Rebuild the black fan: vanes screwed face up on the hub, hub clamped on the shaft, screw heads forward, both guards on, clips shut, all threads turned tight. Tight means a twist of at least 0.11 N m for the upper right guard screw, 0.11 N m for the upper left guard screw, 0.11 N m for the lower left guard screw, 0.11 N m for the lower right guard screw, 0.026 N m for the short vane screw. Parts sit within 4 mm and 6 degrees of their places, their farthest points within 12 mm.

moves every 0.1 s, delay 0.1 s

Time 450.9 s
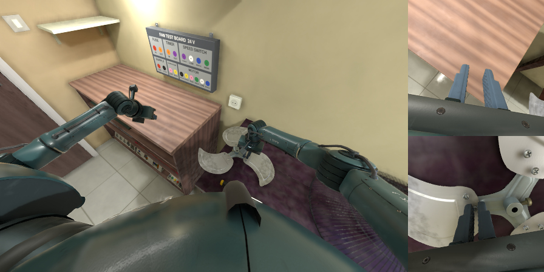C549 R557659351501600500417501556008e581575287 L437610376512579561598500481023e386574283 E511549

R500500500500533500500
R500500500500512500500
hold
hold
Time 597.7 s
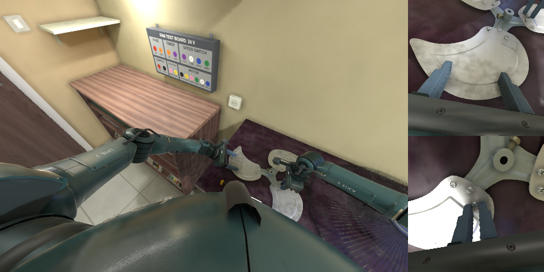C549 R592659311501600500541500591011e620576248 L542658342583555495494499400072e450581311 E511549

R490501504
R495501499
R505502495
R512502494
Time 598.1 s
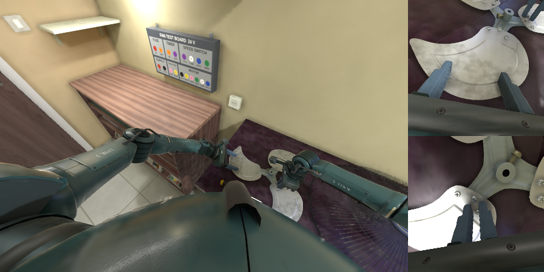C549 R589659312501600500541499591011e619577250 L542658342583555495494499400072e450581311 E511549

R511502498
R505502504
R496502508
R489501508
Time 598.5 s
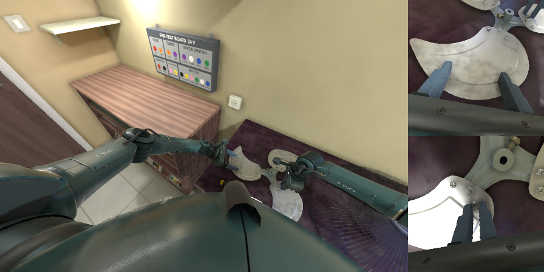C549 R592659311501600500541500591011e620576248 L542658342583555495494499400072e450581311 E511549

R490501504
R495501499
R505502495
R512502495
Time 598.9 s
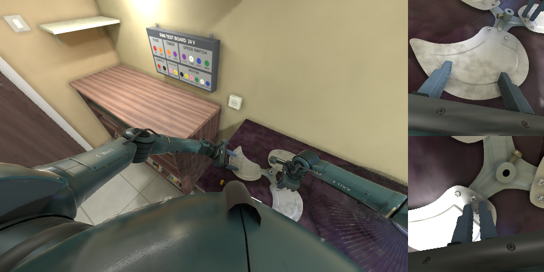C549 R589659312501600500541499591011e619577250 L542658342583555495494499400072e450581311 E511549

R512502498
R505502504
R496501508
R489501508
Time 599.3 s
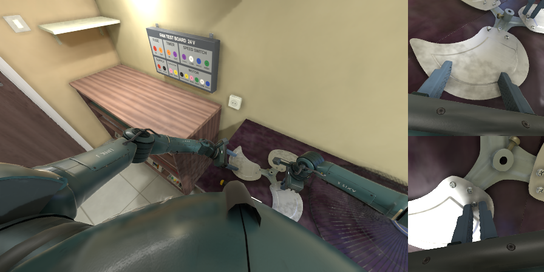C549 R592659311501600500541500591011e620576248 L542658342583555495494499400072e450581311 E511549

R489501504
R496501499
R506502495
R512502494
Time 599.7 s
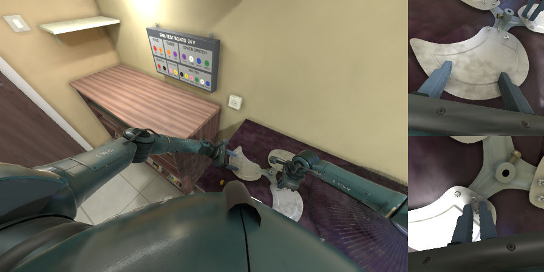C549 R589659312501600500541499591011e619577250 L542658342583555495494499400072e450581311 E511549

R511502498
R505501504
R495501508
R489501509
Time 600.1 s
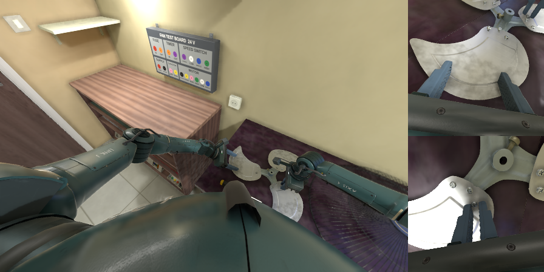C549 R592659311501600500541500591011e620576248 L542658342583555495494499400072e450581311 E511549

R490502506
R497502501
R502502498
R506501497
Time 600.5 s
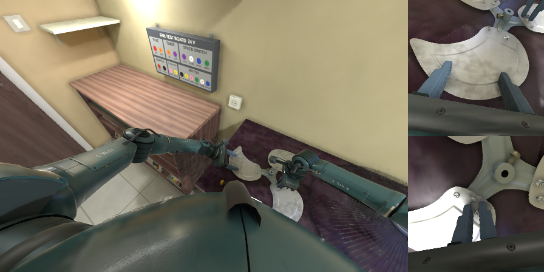C549 R589659312501600500541499591011e618577250 L542658342583555495494499400072e450581311 E511549

R505501499
hold
R501502501
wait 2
R501502501
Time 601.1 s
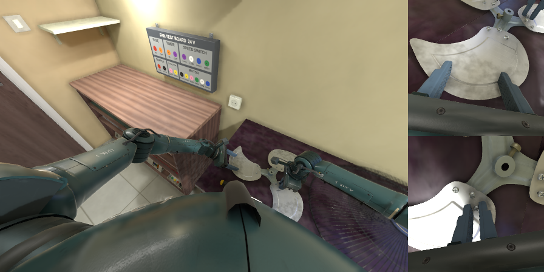C549 R590659311501600500541499591011e619576249 L542658342583555495494499400072e450581311 E511549

R501503502
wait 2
R501502501
hold
R501502501500500501496
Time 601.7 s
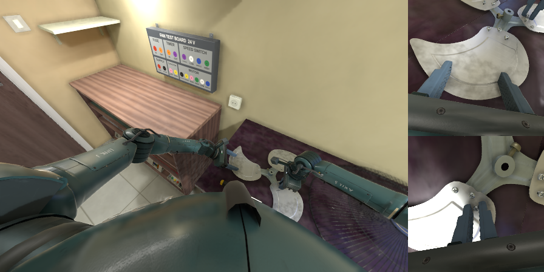C549 R590659312501600500541499591011e619577249 L542658342583555495494499400072e450581311 E511549

hold
R501502501499500500500
R501502501499500500497
R501502501500503500500
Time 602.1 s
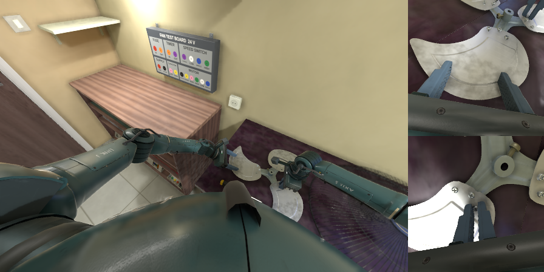C549 R590659312501600500541500591008e619576249 L542658342583555495494499400072e450581311 E511549

R501502501500521500500
R501502501499541500500
R501502501499551500500
R501502501500553500500
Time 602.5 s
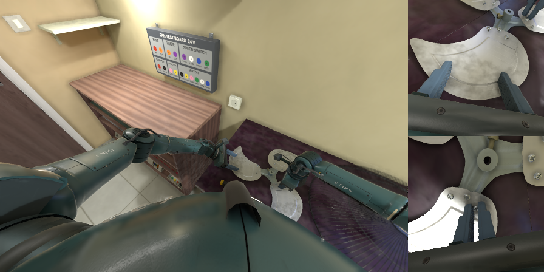C549 R590659311501600500573500569008e619578248 L542658342583555495494499400072e450581311 E511549

R500502502500553500500
R501502502499550500500
R501502502499533500497
hold
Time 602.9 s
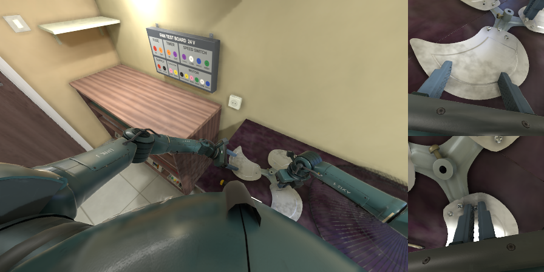C549 R590659312501600500600499504008e617581246 L542658342583555495494499400072e450581311 E511549

hold
hold
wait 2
R501502501500501500504
hold
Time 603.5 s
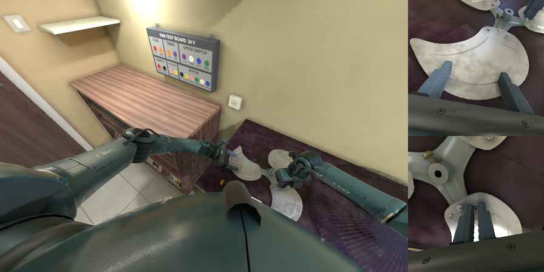C549 R590659312501600500600499500008e617581246 L542658342583555495494499400072e450581311 E511549

hold
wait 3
R500499501
R501497501
R501496502
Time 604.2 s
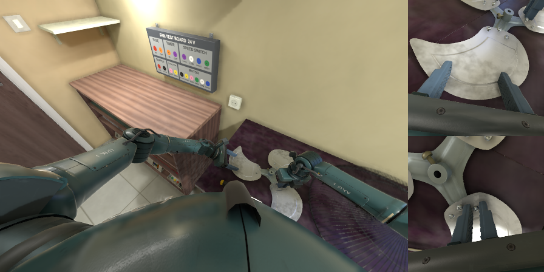C549 R590659311501600500600499499012e617581246 L542658342583555495494499400072e450581311 E511549

R500496502500496500503
R498498502500476500500
R497500503500454500500
R494501504500443500500
